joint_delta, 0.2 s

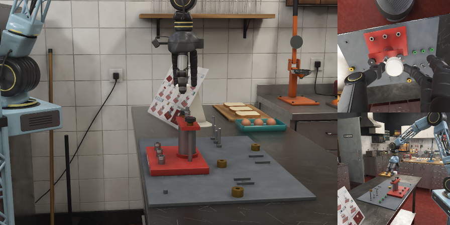R joints 53 16 4 107 -1 57 -92, 449 -445 266, 1 0 -100, 72 70 1, 40, tips 0 -31 175, 30 94 176, 0 32 177, -30 95 176. Torso joints 528. Base. Camera -505 -1506 465, 63 75 -20, 77 -64 0

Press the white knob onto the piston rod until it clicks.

R522518500478493505426485t500532487i500500500m500451477r500500500 B500500500
